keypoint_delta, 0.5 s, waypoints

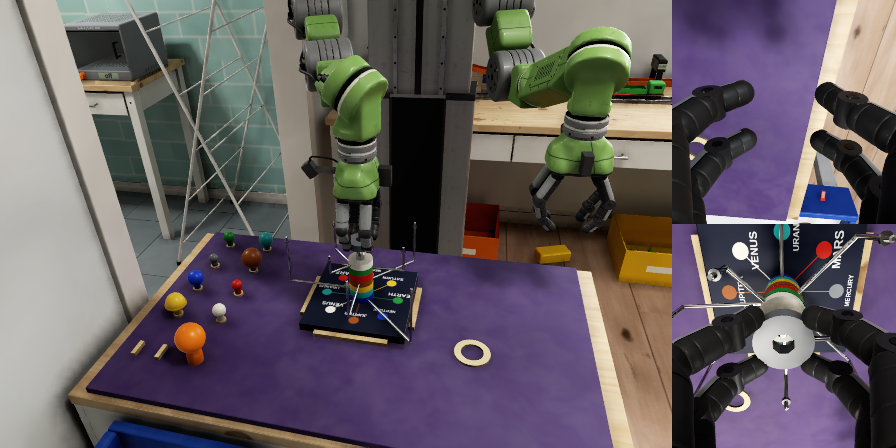R 14 476 735, 0 100 0, 24 0 97, 23, tips 19 -20 146, 18 19 146, -18 19 146, -18 -19 146. L 350 457 731, 0 100 0, 99 0 -15, 38, tips 19 27 146, 18 -27 146, -18 -27 146, -18 27 146. Base. Camera 1408, -3 52 85, 100 6 0

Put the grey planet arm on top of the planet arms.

R500527500503500513496501484t500501500i500498500m500498500r500502500 L500500500496500500505500499t500499500i500500500m500501500r500499500 B500500500
